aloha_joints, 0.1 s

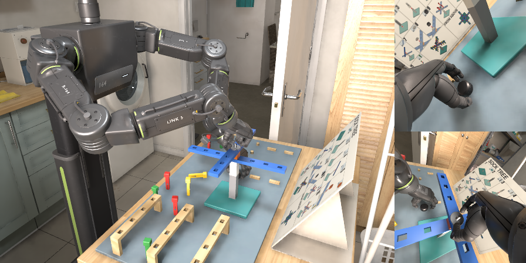R joints 62 26 -60 80 73 -66 3, 589 -40 1042, -17 13 -98, 71 70 -3, 16, tips 13 19 91, 14 58 93, 5 38 53, -9 36 47, -19 35 42. L joints 80 26 -124 91 29 -45 96, 548 90 868, 1 0 -100, -99 16 -1, 47, tips 12 -9 104, 20 -69 106, 5 -69 105, -8 -34 55, -18 -33 50. Torso joints 832. Base. Camera 860 -811 1476, -41 80 -43, 89 45 -2
[1.399, 0.460, -2.158, 1.584, 0.499, -0.783, 1.676, 0.58, 0.012, -0.009, 0.104, 0.020, -0.069, 0.106, 0.005, -0.069, 0.105, -0.008, -0.034, 0.055, -0.018, -0.033, 0.050, 1.089, 0.456, -1.040, 1.402, 1.268, -1.149, 0.051, 0.20, 0.013, 0.019, 0.091, 0.014, 0.058, 0.093, 0.005, 0.038, 0.053, -0.009, 0.036, 0.047, -0.019, 0.035, 0.042, 0.832, 0.000, 0.000, 0.000]

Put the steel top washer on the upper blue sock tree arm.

[1.399, 0.460, -2.158, 1.584, 0.499, -0.783, 1.676, 0.58, 0.012, -0.010, 0.104, 0.020, -0.069, 0.105, 0.005, -0.069, 0.105, -0.008, -0.034, 0.055, -0.017, -0.033, 0.050, 1.105, 0.489, -1.030, 1.445, 1.260, -1.174, 0.092, 0.26, 0.013, 0.014, 0.091, 0.014, 0.063, 0.092, 0.005, 0.037, 0.055, -0.009, 0.035, 0.048, -0.018, 0.035, 0.044, 0.832, 0.000, 0.000, 0.000]
